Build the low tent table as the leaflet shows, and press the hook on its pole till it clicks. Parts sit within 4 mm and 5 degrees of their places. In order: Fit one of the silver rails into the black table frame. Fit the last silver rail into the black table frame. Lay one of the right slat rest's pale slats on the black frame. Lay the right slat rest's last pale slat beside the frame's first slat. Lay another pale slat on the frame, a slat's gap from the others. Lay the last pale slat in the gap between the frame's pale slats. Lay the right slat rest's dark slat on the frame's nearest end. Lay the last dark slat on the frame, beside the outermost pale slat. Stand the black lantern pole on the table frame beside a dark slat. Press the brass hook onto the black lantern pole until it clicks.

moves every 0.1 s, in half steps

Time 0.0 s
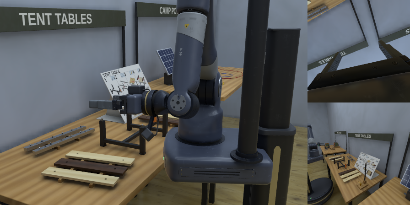C515 R463556467409507540459488410110e524471465

R501500503
B500496497
B499487489
B498475478
B497463467
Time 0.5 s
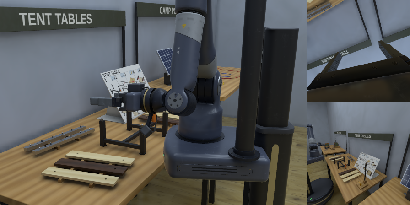C515 R462556479411507545455488412110e523471471

R500498504 B495453458
B494445451
B493440447
B493437444
B493437443
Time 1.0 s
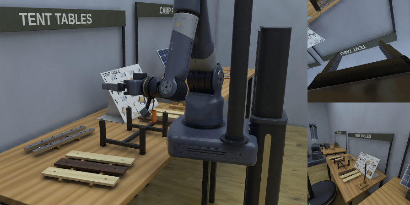C515 R467556527421507561439488422110e525471507

B494439446
B494444450
B495452458
B496462466
B498473476
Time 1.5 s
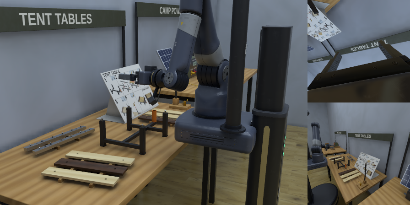C515 R477556565431507572428487432110e533471539

B499485486
hold
hold
hold
hold
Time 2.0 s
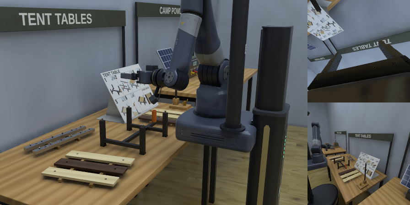C515 R479556570433507574426488434110e534471543

hold
R502504502
R502516502e500518500
R500534502e502534500
R500546502e498546498
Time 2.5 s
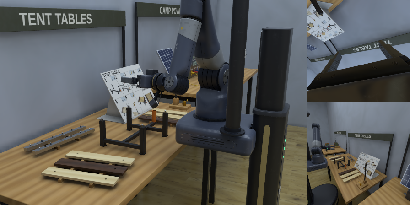C515 R479562570433507574426488434110e533475542

R502550502e493548493
R502548502e493546493
R502542502e498542498
R500530502e511534511
Re514518514
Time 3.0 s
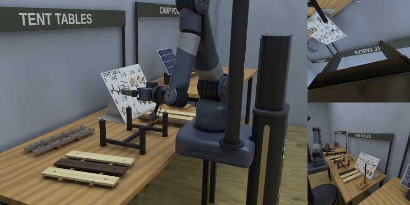C515 R479573570433507574426488434110e533487542

hold
hold
hold
hold
E502500
R502500502 E518498
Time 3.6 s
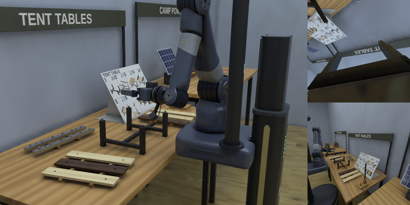C515 R479572570433507574426488434110e534487543

E547495
E582491
E610488
E625487
E623487
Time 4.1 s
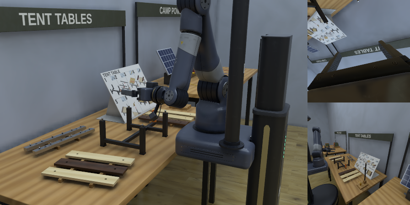C515 R479572570433507574426488434110e534487543

E605489
E572493
hold
hold
hold
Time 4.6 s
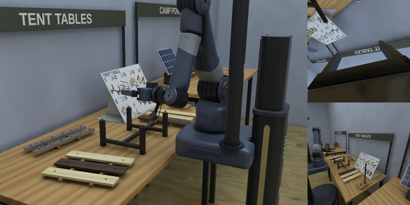C515 R479572570433507574426488434110e534487543

hold
hold
hold
R498500504499500498460
R483506515491506494460
R467510526485512489460
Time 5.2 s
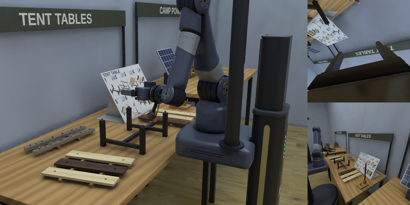C515 R476573572436512575424487437091e534487545

R453514534478516484460
R448518537473518483460
R448520537471518484466
R450522534471518484500
R453524531469518485500
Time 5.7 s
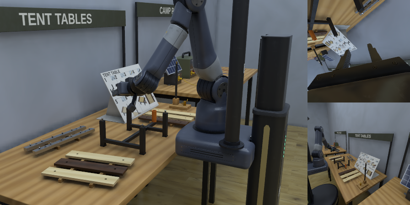C515 R462578581453541578412486454046e532484556

R455524530471518487500
R457522529471518487500
R456524527469518488500
R457524526467518489500
R459524525469518491500
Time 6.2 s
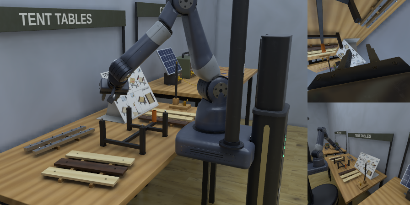C515 R449585589472566569404487474044e525486562

R459524525470518492500
R460526524468520493500
R459526522466520495500
R459524522466518495500
R459524522468518496500
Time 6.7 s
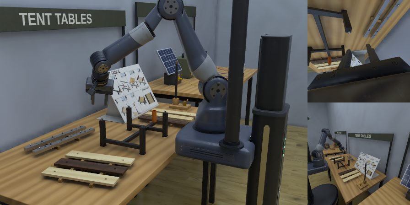C515 R438591595487586549401488495044e515491568

R458526520468518496500
R458526518467518499500
R458526518467518499500
R458526520468518501500
R457528519467518502500
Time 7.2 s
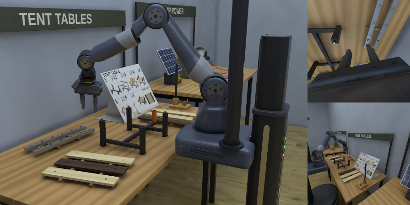C515 R426599600494597523402491515044e503499577

R457528516468520503500
R456528517466520505500
R456528517467518506500
R454530518467518506500
R453530517469520508500
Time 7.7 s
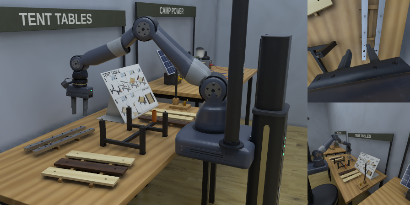C515 R413607605492599493406495534044e492512589

R452530515470520509500
R452534515468520511500
R452536515468518511500
R449538515469518512500
R449540512471518514500
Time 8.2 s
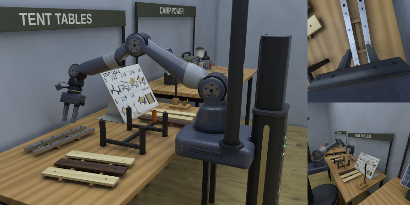C515 R399617609479592467414499551044e485529600

R455542506475518513500
R467538499478514511500
R483522497487508507500
R496506501
hold
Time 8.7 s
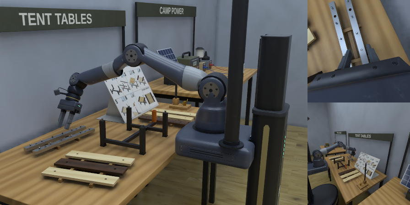C515 R392624609471586458419500558044e481540604

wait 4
R503496498
hold
hold
hold
R494512495500498503500
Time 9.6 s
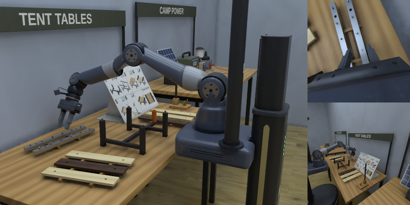C515 R392624609470586458419500558044e481539604

R483526487501496504500
R482538481502496503500
R485542479
R490532483
R495518489
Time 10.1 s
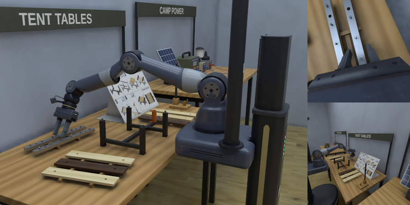C515 R388633605470586458417498556044e478548602

hold
hold
R501498502500500500466
hold
hold
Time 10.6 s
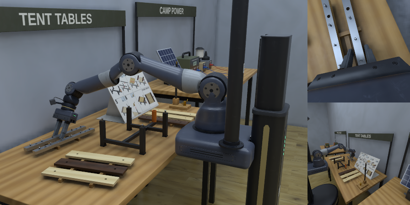C515 R387634604470586458417498556030e478549602

hold
hold
hold
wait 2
R506466501
R514432502
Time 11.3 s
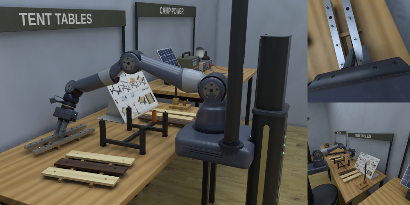C515 R388632604470586458417498556021e478547602

R541416512498498501500
R570424518498496501500
R591430523499494498500
R595440522499494498500
R599446525499494498500
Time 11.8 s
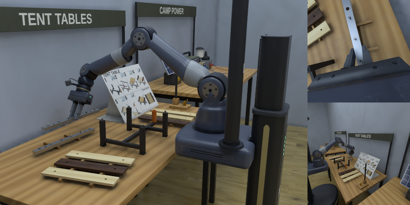C515 R408612610471585457415498553021e490522604

R600450526
R602452525499494498500
R602454525
R603458527499494498500
R606460527499494498500
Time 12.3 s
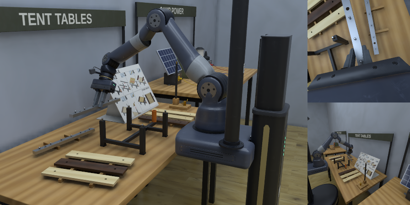C515 R436600617474586455413499549021e507504605

R605464525499494498500
R602470525
R591488523500496500500
R575504518500496500500
R541506510
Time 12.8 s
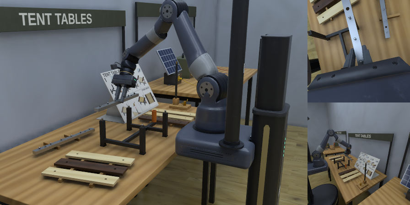C515 R459597623476586454411500546021e522494606

R515502504
R503500500
hold
hold
hold
R488520479501498502500
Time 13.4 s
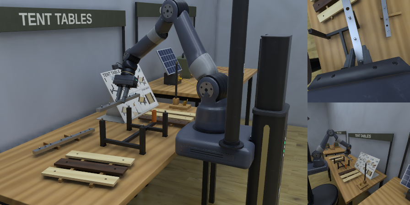C515 R459597623476586455411499546021e522494606

R476540463504496502500
R481536470
R493520487
R502514499
R503516500
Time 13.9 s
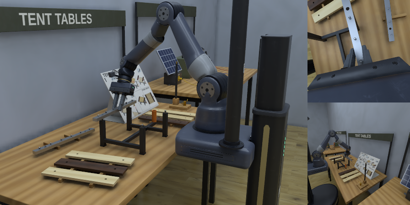C515 R455605617476586455410498544021e518497606

R503516500
R504516499
hold
hold
hold
R503500498500500500517
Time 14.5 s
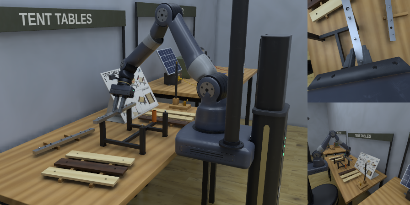C515 R455608617476586455410498544021e516498607

hold
hold
hold
R501498502
hold
hold
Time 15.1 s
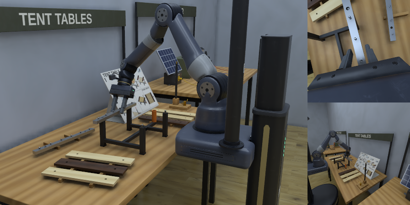C515 R455608617476586455410498544038e516498607

hold
R509470516
R510442527
R482440523500502500500
R447460509499504498500
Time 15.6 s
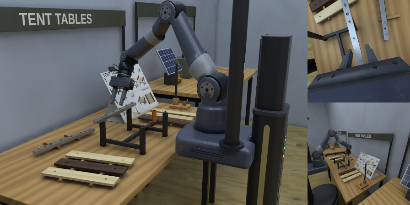C515 R453598622476586456411498545038e519496606

R420492489499506498500
R408520472500506500506
R404538463500506500500
R409542462500508500500
R410546461500508500500
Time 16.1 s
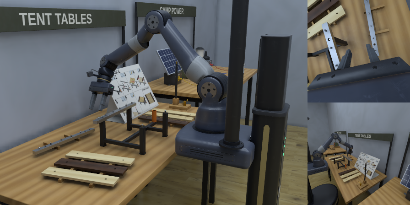C515 R428605614474586457414500551044e505505605

R412550460500508500500
R415552461498506501500
R417552461498506501500
R433550465500506500500
R448546469
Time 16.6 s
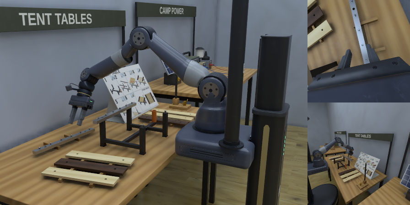C515 R407619603473586457416501555044e489522602

R473526483501504502500
R493508493
R503498500
hold
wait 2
R495520489501498502500
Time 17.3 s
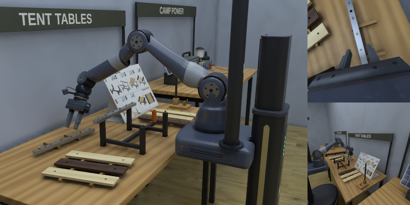C515 R404621602472586458417500556044e487525601

R486542481501498504500
R484550475
R486546478
R490532483
R495518489
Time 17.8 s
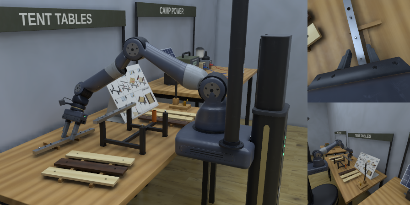C515 R400633596470586458417499555044e482533599

hold
hold
R501498502500500500465
hold
hold
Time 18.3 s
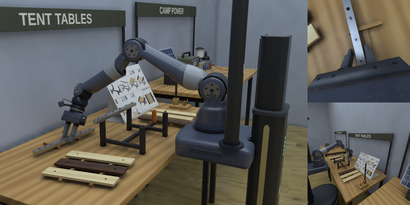C515 R400634596470586458417499555029e481534598

hold
hold
hold
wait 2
R503464500
R506428501
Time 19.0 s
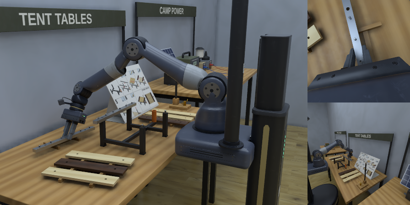C515 R400629596470586458417498555021e482532598

R521402502500498500500
R540402503500496500500
R561408505500494500500
R580420504499494498500
R592434505499494498500
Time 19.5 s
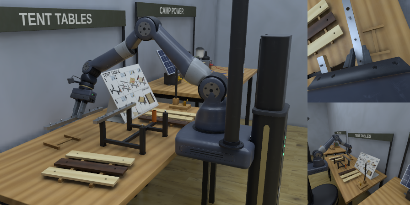C515 R412608596472586457415499553021e495512596

R601446506499494498500
R608456506499494498500
R609462508499494498500
R611468506499494498500
R612472505500494500500
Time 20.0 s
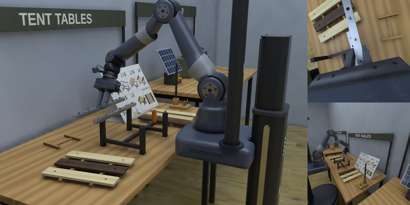C515 R440597598475586455412499548021e514495595

R613478507500494500500
R613482507499494498500
R615484506
R613488507499496498500
R612492508
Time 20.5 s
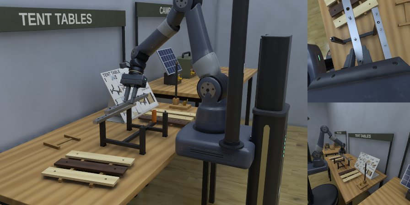C515 R473592600477586454410500544021e534484591

R611496506
R612502505500500500500
R611510506
R592522505
R567530504
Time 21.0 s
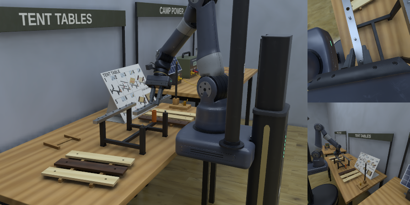C515 R501595601477586454410500544021e548480587

R537522503
hold
R501502502
hold
R498502497
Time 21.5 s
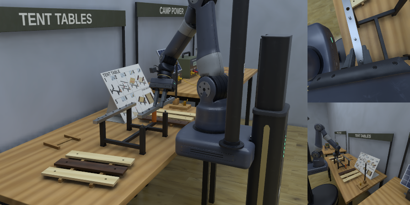C515 R503598602478586455410500544021e548481588

R488522477501500502500
R480540455
R484536465501500502500
R495520486
R500516497
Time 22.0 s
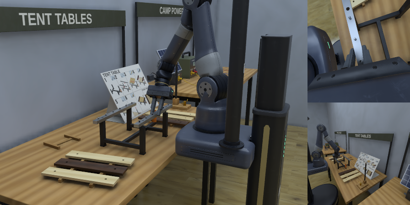C515 R500605595477586455410499544021e543482590

R500518500
R501516502
R503514500
R503508500
hold
